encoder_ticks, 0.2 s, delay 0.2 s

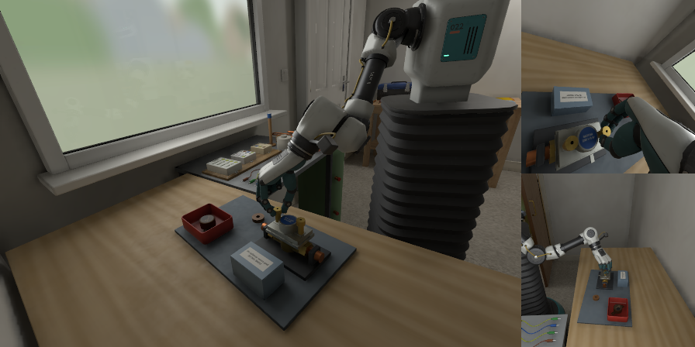R joints 25 18 84 -17 -92 63, 505 -447 115, 1 1 -100, 32 -95 0, 9, tips 15 35 124, 24 59 125, 6 59 125, -10 41 56, -22 41 51. Torso joints 395. Base. Camera 962 -325 412, -87 -30 -40, -29 95 -8
2334,2248,2998,1852,1000,2765,9,15,35,124,24,59,125,6,59,125,-10,41,56,-22,41,51,395,0,0,2048

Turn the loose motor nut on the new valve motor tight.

2541,2192,2659,1744,806,3235,0,17,49,119,22,51,122,5,51,121,-10,43,55,-21,41,51,395,0,0,2048
